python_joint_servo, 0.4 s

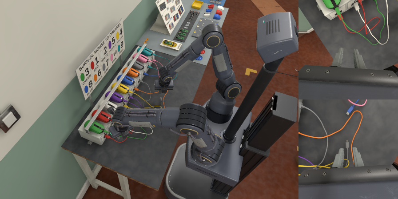R joints -35 36 -20 113 -31 42 106, 423 -138 87, 10 -20 -97, -89 -45 0, 22. L joints -6 19 -17 97 -9 54 -38, 480 289 185, 15 -10 -98, -53 -85 1, 26. Torso joints 498. Base. Camera 146 739 1187, 24 -56 -79, -91 -41 2
right.servo_j([-0.618, 0.627, -0.351, 1.971, -0.543, 0.726, 1.844])
right.gripper.move(0.022)
left.servo_j([-0.110, 0.334, -0.297, 1.699, -0.152, 0.935, -0.668])
left.gripper.move(0.026)
torso.move(0.498)
base.move(0.000, 0.000, 0.000)

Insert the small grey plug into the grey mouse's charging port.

right.servo_j([-0.641, 0.702, -0.362, 1.951, -0.522, 0.693, 1.938])
left.servo_j([0.121, 0.179, -0.270, 1.663, -0.171, 1.174, -1.444])
